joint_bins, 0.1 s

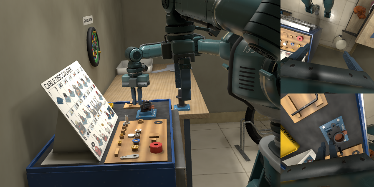R joints 88 71 -89 95 89 -89 -49, 453 -409 63, 0 0 -100, -96 29 0, 13. L joints 132 51 -98 120 -55 98 -110, 326 183 263, 0 0 -100, 0 100 0, 110. Torso joints 464. Base. Camera 419 954 466, 1 -97 -26, -100 1 -8

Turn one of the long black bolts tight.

128 124 129 129 128 127 132 30 128 128 128 128 128 128 128 255 128 128 128 128
